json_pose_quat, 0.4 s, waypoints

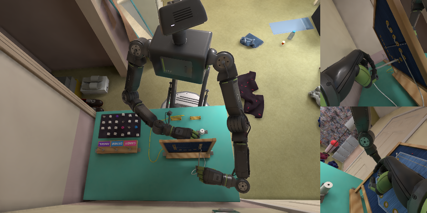R 378 180 158, 6 71 -70, -6 71 71, 6, tips 18 32 107, 18 62 107, 6 43 74, -10 41 66, -21 39 60. L 529 221 152, -10 -76 -65, -14 65 -74, 0, tips 19 -37 107, 20 -52 108, 7 -46 63, -10 -43 56, -22 -42 51. Base. Camera 642 204 1206, -35 -25 -91, -30 94 -14
{"right": {"position": [0.378, 0.180, 0.158], "rotation": [0.041, -0.018, 0.922, 0.384], "gripper": 0.006, "thumb": [0.018, 0.032, 0.107], "index": [0.018, 0.062, 0.107], "middle": [0.006, 0.043, 0.074], "ring": [-0.010, 0.041, 0.066], "little": [-0.021, 0.039, 0.060]}, "left": {"position": [0.529, 0.221, 0.152], "rotation": [0.075, 0.045, -0.906, 0.415], "gripper": 0.000, "thumb": [0.019, -0.037, 0.107], "index": [0.020, -0.052, 0.108], "middle": [0.007, -0.046, 0.063], "ring": [-0.010, -0.043, 0.056], "little": [-0.022, -0.042, 0.051]}, "base": [0.000, 0.000, 0.000]}

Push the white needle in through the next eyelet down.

{"right": {"position": [0.376, 0.181, 0.159], "rotation": [0.041, -0.018, 0.922, 0.383], "middle": [0.006, 0.044, 0.073]}, "left": {"position": [0.502, 0.217, 0.153], "rotation": [0.081, 0.032, -0.907, 0.412], "thumb": [0.018, -0.047, 0.101], "index": [0.021, -0.041, 0.101], "ring": [-0.010, -0.043, 0.057]}}
